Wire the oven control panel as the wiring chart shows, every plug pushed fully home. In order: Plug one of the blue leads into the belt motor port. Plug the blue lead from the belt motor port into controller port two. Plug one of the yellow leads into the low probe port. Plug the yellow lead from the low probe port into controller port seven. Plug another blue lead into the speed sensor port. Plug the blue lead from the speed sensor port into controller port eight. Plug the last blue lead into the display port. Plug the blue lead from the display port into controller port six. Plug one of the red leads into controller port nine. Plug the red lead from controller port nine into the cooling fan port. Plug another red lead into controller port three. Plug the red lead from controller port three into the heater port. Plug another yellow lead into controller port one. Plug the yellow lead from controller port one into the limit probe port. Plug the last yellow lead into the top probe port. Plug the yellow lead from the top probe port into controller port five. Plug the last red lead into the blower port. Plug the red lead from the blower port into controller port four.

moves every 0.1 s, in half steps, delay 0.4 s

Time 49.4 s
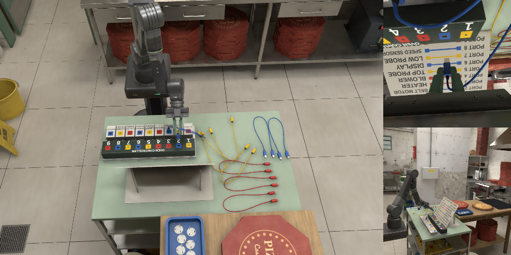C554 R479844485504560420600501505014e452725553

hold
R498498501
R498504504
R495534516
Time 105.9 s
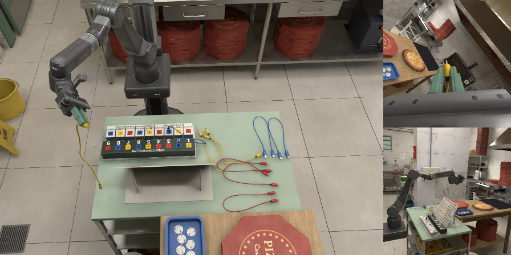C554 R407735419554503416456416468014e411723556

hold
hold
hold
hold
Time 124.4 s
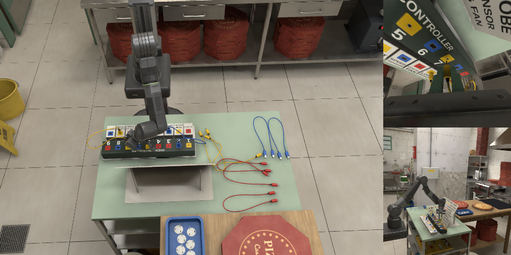C554 R417858481451583525454500411014e446742529

hold
hold
R497500502
R492502502
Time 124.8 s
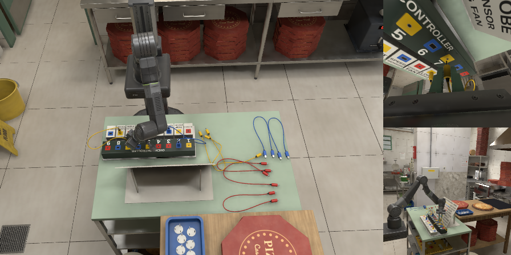C554 R417858481451583525454500411014e446742528

R493504504
R495506503
R497506502
R499506503
R499508503
R499510503
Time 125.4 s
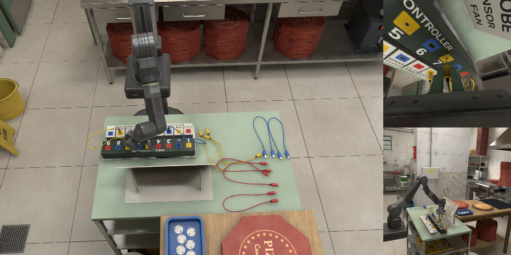C554 R416859481451583525454500411014e446742528

R498510501
R499512503
R499514503
R499514503
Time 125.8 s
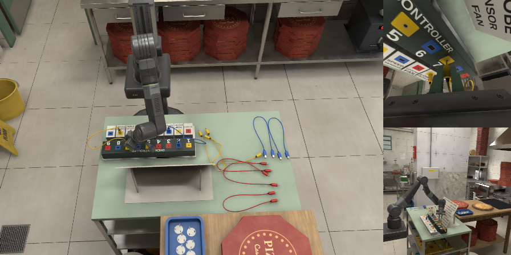C554 R415860481451583525454500411014e446743527

R499516503
R499518503
R499522503
R499518503
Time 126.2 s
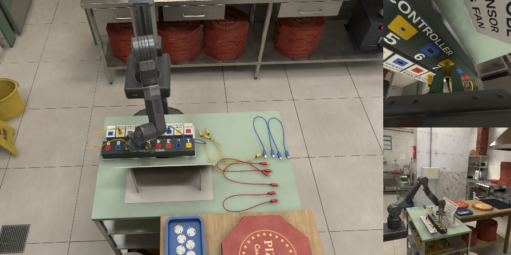C554 R415862481450583525455500411014e446744526

R498500501500500500500
R499500503499500498500
hold
hold
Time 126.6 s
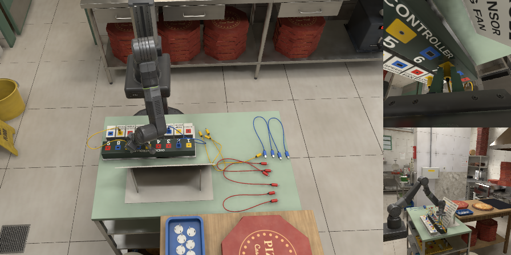C554 R415864481450583525454500411014e447745525

R499500503499500498500
hold
R499500503499500498511
hold
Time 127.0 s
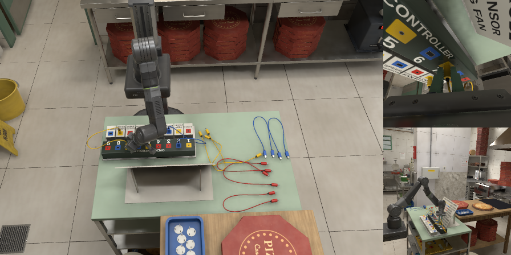C554 R415864481450583525454499411014e447745525

hold
hold
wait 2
R501496502
R510476497495500498500
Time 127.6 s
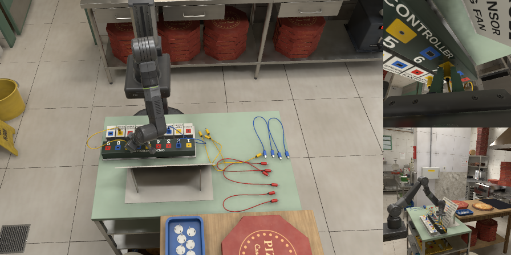C554 R415864481450583525455499411014e446745525

R519454489489496497500
R524432486486494496500
R526418485484494495500
R522400485481494495500
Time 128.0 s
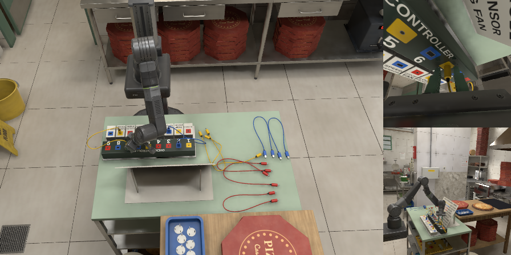C554 R416863481450583525454499411025e446745525

R514384488483490498500
R504370491496476509500
R499362494512460521500
R498360497523452528500
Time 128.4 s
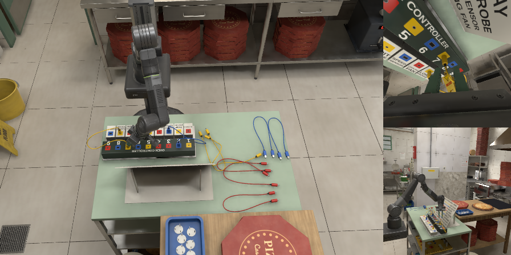C554 R421848477452587513458490410025e447736535

R504358502528450533500
R521364509530450533500
R540374514533450534500
R560398517537450532500
